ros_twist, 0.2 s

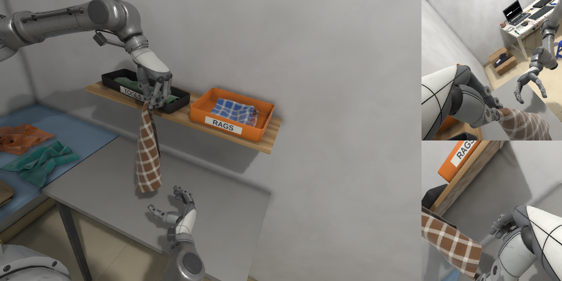R 484 -105 185, 34 93 -14, 94 -34 0, 78, tips 11 4 134, 25 98 136, 7 98 135, -12 99 131. L 579 1 431, -5 0 -100, 1 100 0, 0, tips 17 -43 135, 27 -52 135, 8 -55 137, -12 -51 132. Base. Camera 62 -352 752, 78 25 -57, 38 -91 13

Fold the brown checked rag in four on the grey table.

right_twist: {linear: {x: -0.004, y: 0.019, z: -0.008}, angular: {x: 0.02, y: -0.02, z: 0.09}}
right_gripper: {position: 0.078}
right_thumb: {thumb_x: 0.000, thumb_y: 0.000, thumb_z: 0.000}
right_index: {index_x: 0.000, index_y: 0.000, index_z: 0.000}
right_middle: {middle_x: 0.000, middle_y: 0.000, middle_z: 0.000}
right_ring: {ring_x: 0.000, ring_y: 0.000, ring_z: 0.000}
left_twist: {linear: {x: 0.000, y: 0.000, z: 0.000}, angular: {x: 0.00, y: 0.00, z: 0.00}}
left_gripper: {position: 0.000}
left_thumb: {thumb_x: 0.000, thumb_y: 0.000, thumb_z: 0.000}
left_index: {index_x: 0.000, index_y: 0.000, index_z: 0.000}
left_middle: {middle_x: 0.000, middle_y: 0.000, middle_z: 0.000}
left_ring: {ring_x: 0.000, ring_y: 0.000, ring_z: 0.000}
cmd_vel: {linear: {x: 0.000, y: 0.000}, angular: {z: 0.00}}
